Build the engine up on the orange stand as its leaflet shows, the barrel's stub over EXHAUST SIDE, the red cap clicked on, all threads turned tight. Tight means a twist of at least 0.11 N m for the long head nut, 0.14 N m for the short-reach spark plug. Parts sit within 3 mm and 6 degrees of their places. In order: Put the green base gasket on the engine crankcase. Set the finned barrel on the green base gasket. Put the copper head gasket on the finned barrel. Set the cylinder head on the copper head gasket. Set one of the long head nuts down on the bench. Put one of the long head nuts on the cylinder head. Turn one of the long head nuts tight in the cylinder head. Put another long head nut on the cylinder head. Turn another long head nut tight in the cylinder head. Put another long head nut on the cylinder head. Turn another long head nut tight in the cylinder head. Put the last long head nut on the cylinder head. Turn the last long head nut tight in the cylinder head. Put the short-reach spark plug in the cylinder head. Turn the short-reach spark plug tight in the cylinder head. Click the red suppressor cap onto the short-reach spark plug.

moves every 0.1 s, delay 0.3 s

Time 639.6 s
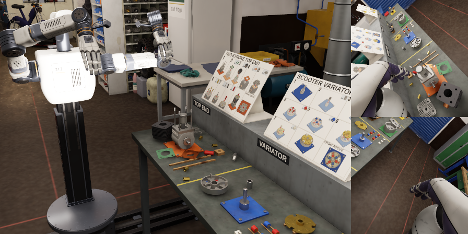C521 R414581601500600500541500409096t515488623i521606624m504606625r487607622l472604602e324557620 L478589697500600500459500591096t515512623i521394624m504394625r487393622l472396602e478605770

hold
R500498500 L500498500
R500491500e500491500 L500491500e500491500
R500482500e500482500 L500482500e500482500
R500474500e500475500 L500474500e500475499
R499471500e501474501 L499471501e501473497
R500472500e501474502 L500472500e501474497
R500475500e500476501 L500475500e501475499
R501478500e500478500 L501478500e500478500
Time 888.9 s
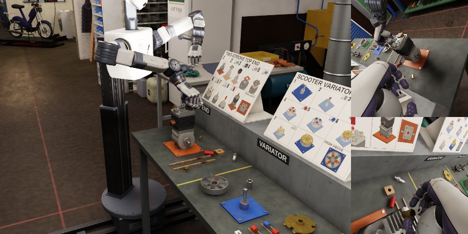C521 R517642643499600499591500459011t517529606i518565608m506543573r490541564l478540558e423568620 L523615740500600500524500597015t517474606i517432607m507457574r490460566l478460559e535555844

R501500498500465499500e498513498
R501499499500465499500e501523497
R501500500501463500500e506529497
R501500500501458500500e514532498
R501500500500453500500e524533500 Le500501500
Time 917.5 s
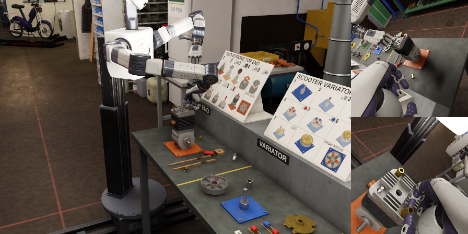C521 R518642644499600500446500584000t516537605i521560608m506543569r490540561l479539555e456583628 L523615740500600500524500597015t517474606i517432607m507457574r490460566l478460559e535555844

R500500500500533500500
R500500500500529499500
R500500500500526499500t506515491i500484490m500501499r499501499l500501499
R499500500500526499500e475497493
R499500500501525500500
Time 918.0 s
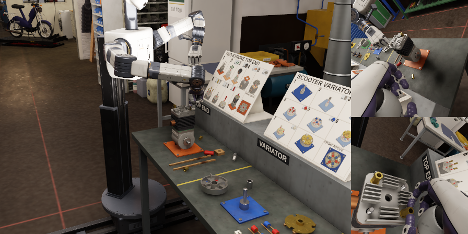C521 R518642643500600500506500600000t515536605i521560608m506543564r490540557l479540552e441583622 L523615740500600500524500597015t517474606i517432607m507457574r490460566l478460559e535555844

R498500501501525500500t508516491i502485491m500501499r500502499l500501499
R497500502500525500500
R496500503500525500500
R495500504500525500500t507517490i503488493e479494498
R495500504500521500500e484492499
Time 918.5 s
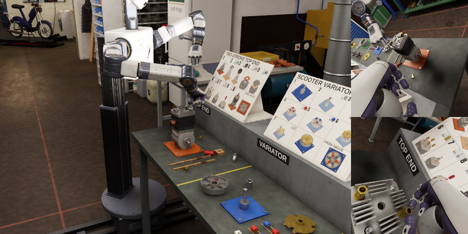C521 R519642643500600500547500588000t515536606i519557607m506544563r490542556l478541551e430582620 L523615740500600500524500597015t517474606i517432607m507457574r490460566l478460559e535554844

R496500504500512500500e489496499
Rt506510494i502493496e496499500
Rt501501499i500498499
Rt501498500i500502500
Rt501495501i499504500
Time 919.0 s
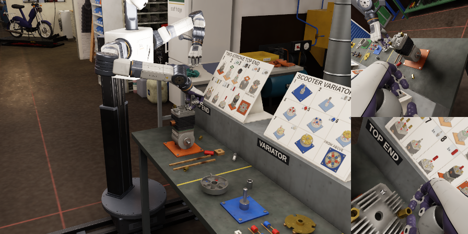C521 R519642642500600500575500566000t513537606i519557607m506545563r490543556l478542550e422580619 L523615740500600500524500597015t517474606i517432607m507457574r490460566l478460559e535555844

R497500503t502493501i499508500m500499502r500499501l500499501
Rt505492501m500499506r500499502l501497503
Rt505493501m500498507r500498506l500499504
Rt504498500i500502501m500499507r500499504l500499503
Rt502501499m500500506l500500506
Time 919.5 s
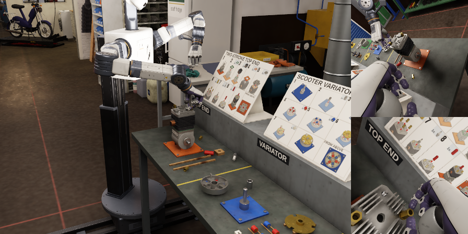C521 R518642643500600500575500566006t513532607i518561607m506545563r490543556l478542551e422579619 L523615740500600500524500597015t517474606i517432607m507457574r490460566l478460559e535555844

Rt500502499r500498503
Rr500498503
Rr500499503
Rm500500501
Rr500501501
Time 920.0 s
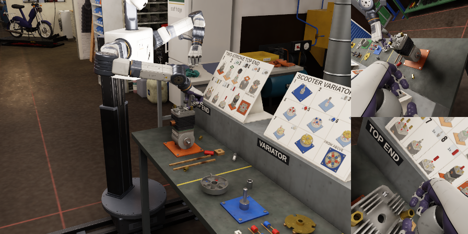C521 R518642643500600500575500566012t518528606i518566608m506543573r490540562l478539558e422579619 L523615740500600500524500597015t517474606i517432607m507457574r490460566l478460559e535555844

R501500500500493500500r500501501
R501500499500484500500r500501501
R501501499500478500500r500501501
R501501500500477500500t500503500i500496500r500500501
R501500500500483500500t500505500i500495500
R500500500500491500500i500495500
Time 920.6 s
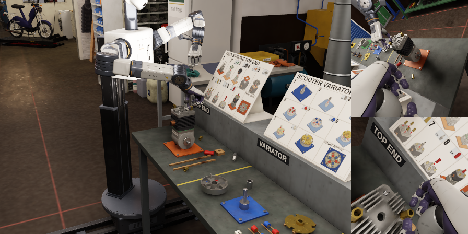C521 R518642643500600500569500572012t517528606i518566608m506543574r490540565l478540559e424580619 L523615740500600500524500597015t517474606i517432607m507457574r490460566l478460559e535555844

Ri500495500
Rt500498500i501495500
Rt500497500i501495500
Rt501500499i501498498
Rt501506497i501494496m500500498r500501498l501500499
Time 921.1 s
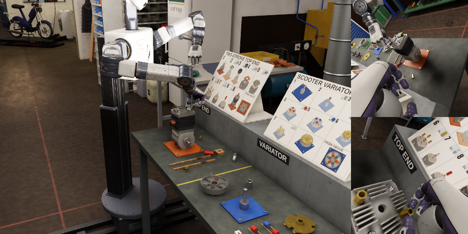C521 R518642643500600500550500587005t517532606i518560608m506543574r490540566l478540559e429582619 L523615740500600500524500597015t517474606i517432607m507457574r490460566l478460559e535555844

Rt502511495i502490493m500500497r500500497l501500497
Rt501507497i501494496m500500497
Rt500507498i501492497m500500497r500500497
R500499500500505500500t500507497i501491496m500500497r500500497l500500498
R500500500500511500500m500500497l500500498
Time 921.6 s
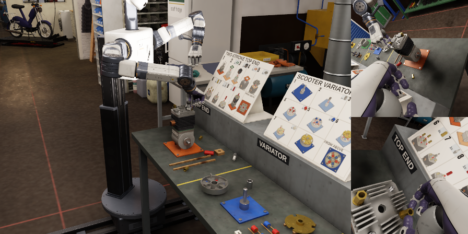C521 R518642643500600500550500586003t518533605i519557607m506543573r490541564l479540558e429582619 L523615740500600500524500597015t517474606i517432607m507457574r490460566l478460559e535555844

R500500500500517500500i502491495m500500497r500500497l500501498
R499500500500521500500m500500497l500501498e483495498
R499500500500524500500
R499500500500525500500m500500497r500501498l500501498
R499500501500525500500m500500497l500501498
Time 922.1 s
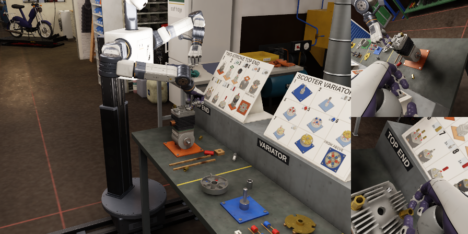C521 R518642643500600500561500579002t517534606i518557608m507543568r490540560l479540554e426581619 L523615740500600500524500597015t517474606i517432607m507457574r490460566l478460559e535555844

R499500501500525500500m500501498r500501498
R499500501500525500500t503508496i501490494m500501498e489492500
R499500502500525500500t505510495i502488493r499501499
R499500502499525500500t505512493i503487491m500501499
R499500503499525500500t506514492i503485490r499501499
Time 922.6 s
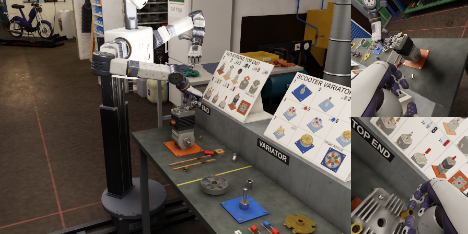C521 R518642643500600500587500549002t515534606i519557608m507544564r491541557l478542552e418579618 L523615740500600500524500597015t517474606i517432607m507457574r490460566l478460559e536554844

R499500504500518500500t506515491i502484489r500502499
Rt506513493i503486491r500501499
Rt503506497i501494497
Rt501499500i500501500r500499501
Rt500497500i499503500
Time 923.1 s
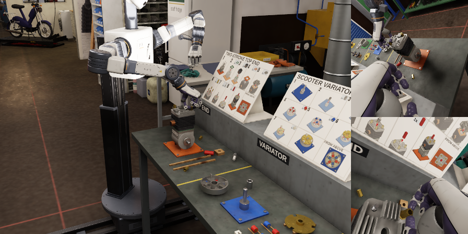C521 R518642642500600500599500512002t513534606i518557608m507545562r490542556l478542551e415577619 L523615740500600500524500597015t517474606i517432607m507457574r490460566l478460559e536554844

Rt501494500i499505500
Rt503493500i499508500m500499504r500499502l501498502
R501500500t504494500m500498507r500497503l501497503
Rt504499500i500503500m500499508r500499506l500498505
Rm500499507r500500504
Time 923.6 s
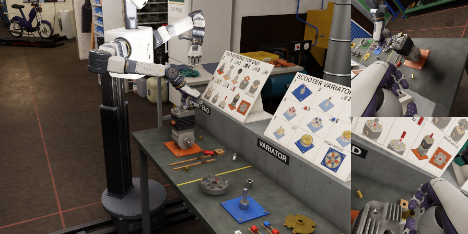C521 R517642643500600501599500510007t513531606i518560608m507545562r490542557l478542551e415577619 L523615740500600500524500597015t517474606i517432607m507457574r490460566l478460559e536554844

Rt501502500m500500505r500500503l500500503
Rr500500502
Rt500501500r500500502l501500502
Rr500500502
Rr500500502l500500502
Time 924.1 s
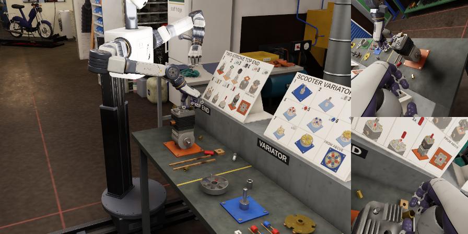C521 R518642643500600500599500510012t517527606i518566608m507543572r490540562l478539557e416577619 L523615740500600500524500597015t517474606i517432607m507457574r490460566l478460559e536554844

R500495500m500500501r500500502 L502500502500501500500
R501483501500501500500l500500501 L506500509500503500500
R508476506500504500500t500498500i500502500e506489501 L510500518500505500500
R523480518501509500500e528486503 L515500526500507500500
R537489530502514501500e546485505 L517501529500508501500
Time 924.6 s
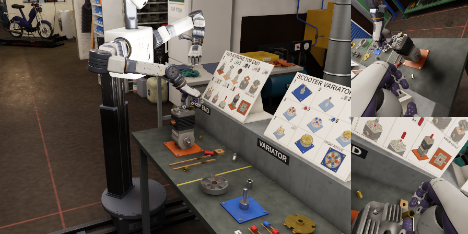C521 R518641643500600500599500510011t517528606i518565608m507543574r490540566l478539559e416577619 L523615741500600500524500597015t517474606i517432607m507457574r490460566l478460559e535554844

R544496537503517501500e556488508 L516501525500508501500
R542501540503518500500e556493511 L512501517500506501500
R534507542504520499500e554498514 L506500507500503500500
R522518540504521498500e547506514
R509535529504522498500e534516510
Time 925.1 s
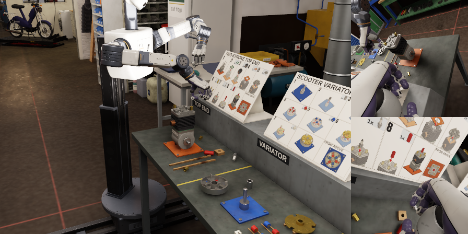C521 R531634655500600503600500491014t517527606i518567608m507543574r490540566l479539560e430571620 L530615752500600500535500594015t517474606i517432607m507457574r490460566l478460559e532562854

R498549517504521498500e522526506
R492556506504520499500e513531503
R489557502503519498500e510534503 Le500500500
R488558500503518498500e509537505
R488557501502517498500e508537506
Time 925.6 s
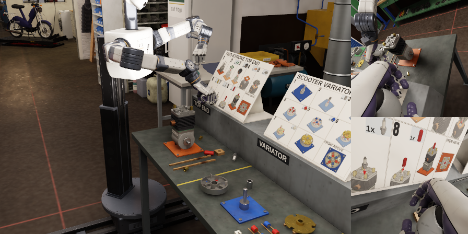C521 R538649669504600509591500458014t517527606i518567608m507543574r490540566l479539560e450575626 L531615753500600500537500593015t517474606i517432607m507457574r490460566l478460559e531563855

R488557500502518498500e506540507 L500500501
R489552501502517498500e507536509
R491544500502514498500
R494531500501509498500
R496516500501505499500
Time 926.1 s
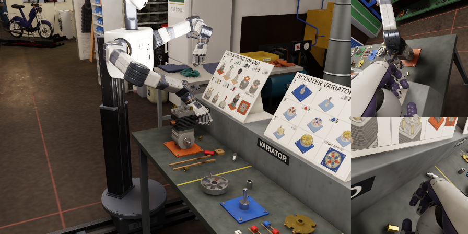C521 R533676670510599511574500433014t517527606i518567608m507543574r490540566l479539560e454593628 L531615753500600500537500593015t517474606i517432607m507457574r490460566l478460559e531563855

hold
hold
hold
R501509499
R501518499
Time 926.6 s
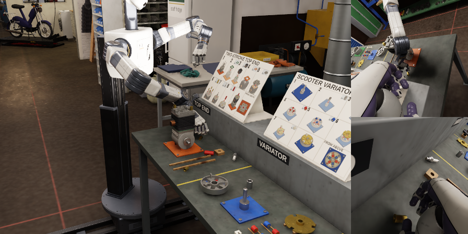C521 R531687670513598512566500425014t517527606i518567608m507543574r490540566l479539560e455603630 L531615753500600500537500593015t517474606i517432607m507457574r490460566l478460559e531563855

R500522500
R500519501e504509505
R500516501e505506505
R500513500
hold
R500503500
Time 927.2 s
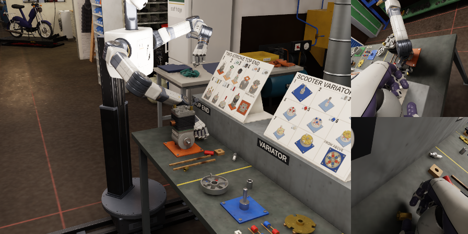C521 R531694670513598512566500425014t517527606i518567608m507543574r490540566l479539560e456606632 L531615753500600500537500593015t517474606i517432607m507457574r490460566l478460559e531563855

Ri499500500
Rt500505500i500495500
hold
hold
Ri501495500
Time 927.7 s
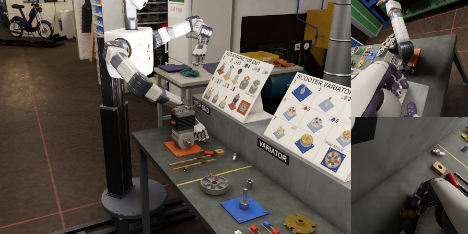C521 R531697670513598512566500425014t517527606i517567608m507543574r490540566l479539560e456608633 L531615753500600500537500593015t517474606i517432607m507457574r490460566l478460559e531563855

Ri501495500
Rt500498500
Rt500497500i500495500
Rt500500501i500499500
Rt500503500i500498499m500500498r500500498l500500499
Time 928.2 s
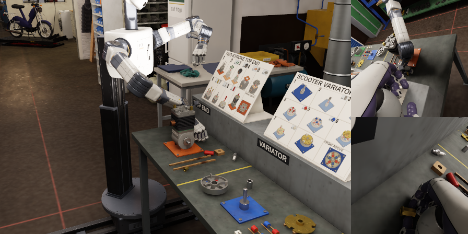C521 R531697670513598512566500425005t518531606i519559608m507543574r490540566l479539560e457608633 L531615753500600500537500593015t517474606i517432607m507457574r490460566l478460559e531563855

Rt500505499m500500497r500500497l501500497
Rt500504499i500497499m500500497
Rt500503499i501496498m500500497r500500497l501501497
Ri501496499m500500497r500500497l501500497
Rm500500497
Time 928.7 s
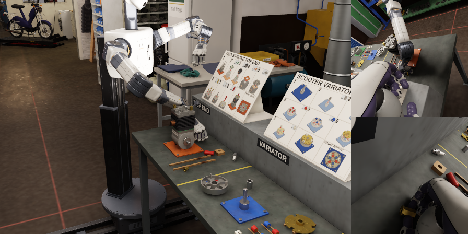C521 R531697670513598512566500425003t518533606i518558607m507543572r490540564l479539558e456608633 L531615753500600500537500593015t517474606i517432607m507457574r490460566l478460559e531563855

Rm500500497r500500497l500500498
R500500500
R500497500m500500497r500501498l500501499
R500492500
R500487499t499500499i500497498m500501498l500501499
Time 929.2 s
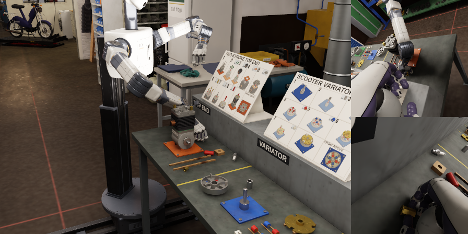C521 R531697670513598512566500425002t518534606i519557608m507543568r490540560l479539554e456608633 L531615753500600500537500593015t517474606i517432607m507457574r490460566l478460559e531563855

R500484500m500501500r499501500l500501500
R500480500m500500502r499501501l500500501
R500478500t500501500
R500483500r500500501
hold
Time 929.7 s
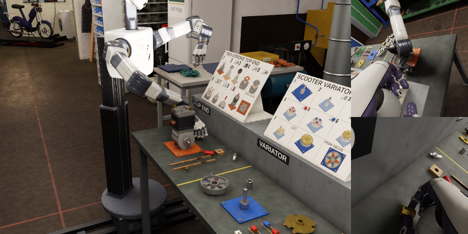C521 R531692670513598512566500425003t518533606i518558608m507544565r490541559l479541553e456606632 L531615753500600500537500593015t517474606i517432607m507457574r490460566l478460559e531563855

hold
hold
R500486498495495504500e507485500
R499471497489489509500e511473500
R499454496483484513500e514459500
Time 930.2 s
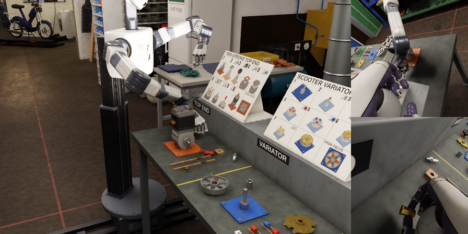C521 R531687670513598512566500425003t518533606i518558608m507544567r490541560l478540554e455603630 L531615753500600500537500593015t517474606i517432607m507457574r490460566l478460559e531563855

R496447496479481515500e514455502
R495442496476479514500e514453504
R494441495474479513500t500502499i501496499e511453506
R494442495473479511500i501496498m500500499r500501499e510455509
R494442495472480510500t500503498i501495498l500501499e507456509
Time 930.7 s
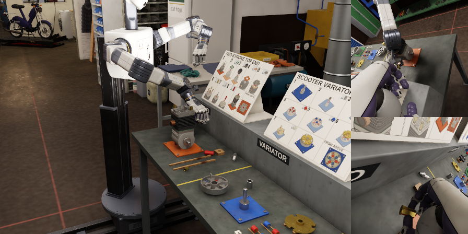C521 R529669667496599489581497441003t518533606i518558608m507544567r490541560l479540554e459590630 L531615753500600500537500593015t517474606i517432607m507457574r490460566l478460559e531563855

R492444494472480507500m500501498r500501498e501459507
R489448491471480505500l500501498e496460506
R484456485471480503500
R479465477470480501500e477480493
R472481467471481498500e461506478
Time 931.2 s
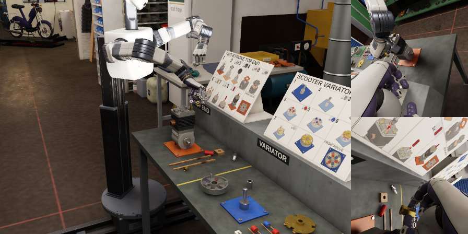C521 R526641663493583444597491475002t518534606i519557608m507544566r490542559l478541553e462568633 L531615753500600500537500593015t517474606i517432607m507457574r490460566l478460559e531563855

R467495460472481496500e444527467
R464509456473482494500e435537467
R465517457474483492500e431537473
R470521465478486492500m500500499e438536482
R477521474482488493500t499503499r500500499e446533489
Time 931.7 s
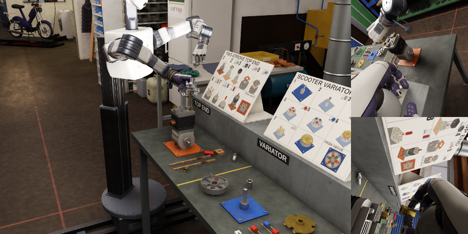C521 R515628648518547414598487513002t518534606i519557608m507545565r490542558l478541552e448563627 L531615753500600500537500593015t517474606i517432607m507457574r490460566l478460559e531563855

R486515485489493495500t499502499
R494508493495496498500i500496498m500500501r500500501l501500501
Rt500501499m500500502l501499501
Rm500499503r500499502l501499502
hold
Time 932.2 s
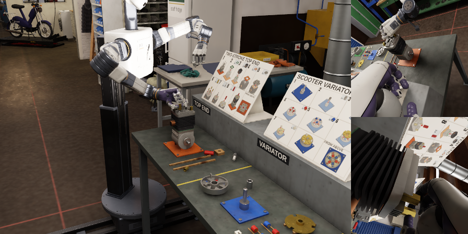C521 R504635634538517409592484536002t518534606i519557608m507545564r490542557l478541552e421579619 L530615753500600500537500593015t517474606i517432607m507457574r490460566l478460559e531563855

R499501500499500499500
R499503500498500498500e501508500
R499505500497500498500e502510500
R499506499e501510500
R500505500e499507501
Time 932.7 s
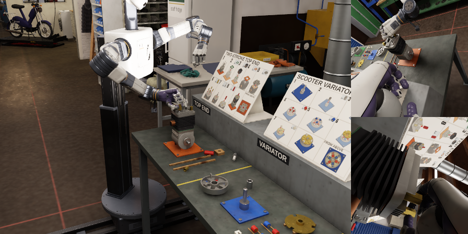C521 R504635634539516410591484537002t518534606i518557608m507544567r490541560l479540554e420579619 L531615753500600500537500593015t517474606i517432607m507457574r490460566l478460559e531563855

R500505500e498509500 Le500500500
R500504500e498508501
Re499504501
R500501500500500500500i500498499r500500501
R500500500t500501500i500499500r500500501
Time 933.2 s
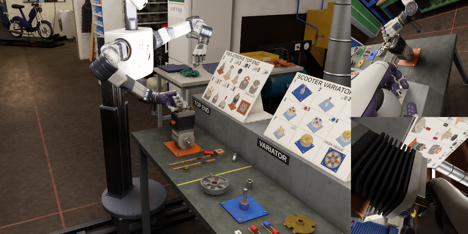C521 R504638634539514409591483537002t518534606i518557608m507544567r490541560l479540554e420583618 L531615753500600500537500593015t517474606i517432607m507457574r490460566l478460559e531563855

Rt500498500i500502500r500500499
Rt500496500i500504499r500500499
Rt500494500i499508499m500500501r500500501l500500501
Rt499494500m500500504r500499503
Rt499498500i499504500m500500505r500499505l500500503
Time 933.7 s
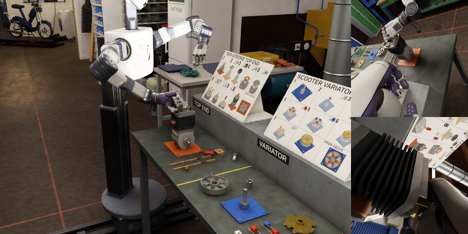C521 R504638634539514409591483537004t518533606i518559609m507544567r490541560l479540554e420584618 L531615753500600500537500593015t517474606i517432607m507457574r490460566l478460559e531563855

Rm500500505r500499504
hold
Rr500500502l500500502
hold
Rm499500501
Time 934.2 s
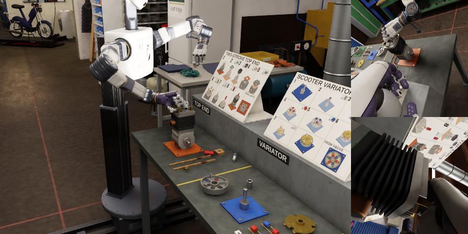C521 R504638634539514409591483537012t517528606i517566608m507543573r490540565l479540557e420584618 L531615753500600500537500593015t517474606i517432607m507457574r490460566l478460559e531563855

Rl500499501
hold
R500500499506494504500
R500499499515487509500
R499498499521482513500e422495507
R498498500521479514500
R498499500518477514500
R500499500516478513500
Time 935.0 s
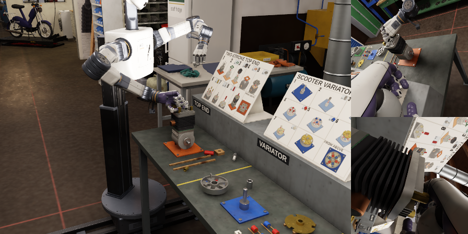C521 R505639634547527416588485544012t517528606i517566608m506543574r490540566l478539559e411582619 L531615753500600500537500593015t517474606i517432607m507457574r490460566l478460559e531563855

R501499500512484510500
R502498500507489506500
R501499500504492504500
R500499500504493504500
R499500499504493504500
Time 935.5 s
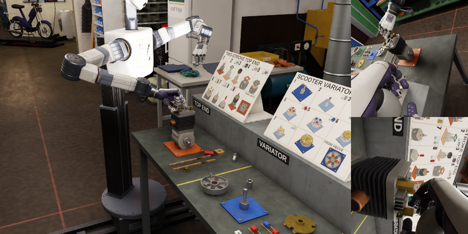C521 R504640635560557443574488566012t517528606i517566608m506543574r490540566l478539559e385584624 L531615753500600500537500593015t517474606i517432607m507457574r490460566l478460559e531563855

R500500500503493504500
R501500499503494504500
R501500499503494505500
R500500500503493504500
R500500500503493504500
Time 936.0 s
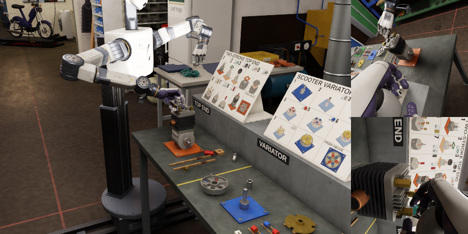C521 R505639635562563454566489574012t517528606i517566608m506543574r490540566l478539559e383585625 L531615753500600500537500593015t517474606i517432607m507457574r490460566l478460559e531563855

R500500501503493504500
R501500500504490507500
R501500500505486509500e513495495
R501499500505483511500e517498494 Le501502500
R501500501505481511500
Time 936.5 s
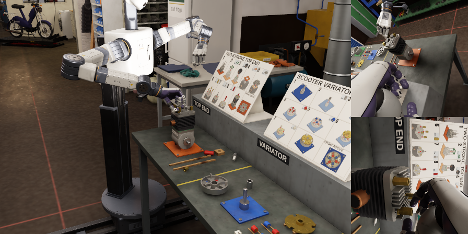C521 R505640635562570464559489580012t517528606i517566608m506543574r490540566l478539559e384584625 L531615753500600500537500593015t517474606i517432607m507457574r490460566l478460559e531563855

R501501501505478514500
R502500501505470518500
R502500500503462522500
R502500500500456524500
R503500500496455523500
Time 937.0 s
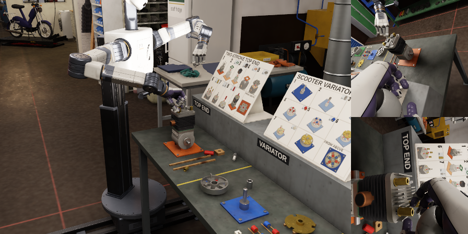C521 R505640636554583488533491594012t517528606i517566608m506543574r490540566l478539559e393582622 L531615753500600500537500593015t517474606i517432607m507457574r490460566l478460559e531564855

R502501501492454521500
R501501501490453519500
R500501501488452516500e568488516
R500501500487452511500t501505500i501495500e558483518
R500502500487451507500
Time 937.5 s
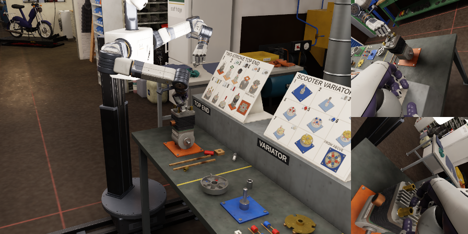C521 R504641638520597513464495593012t517528606i517566608m506543574r490540566l478539559e426578619 L531615753500600500537500593015t517474606i517432607m507457574r490460566l478460559e531564855

R499502500489455504500i501495500
R499501499493472502500t500502500i500495500
Ri500495500
R500500498499498500500t500501500i500500499
R500501498t500503500i500501499
